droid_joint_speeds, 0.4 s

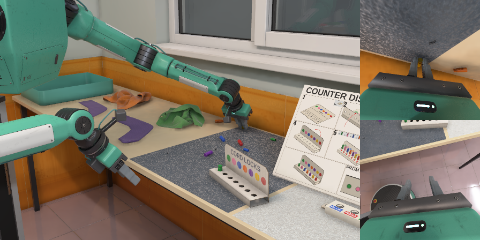R joints 15 59 -46 131 -138 52 12, 444 -189 113, 42 46 -78, 74 -68 0, 49. L joints 47 46 -62 63 30 -69 90, 693 562 16, 26 51 -82, -90 44 -1, 13. Torso joints 677. Camera 766 -1111 552, -19 94 -29, 98 19 -2

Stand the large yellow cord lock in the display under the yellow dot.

[0.00, 0.00, 0.00, 0.00, 0.00, 0.00, 0.00, 0.55, 0.10, 0.15, -0.02, 0.47, 0.03, -0.31, -0.30, 0.91, 0.000]
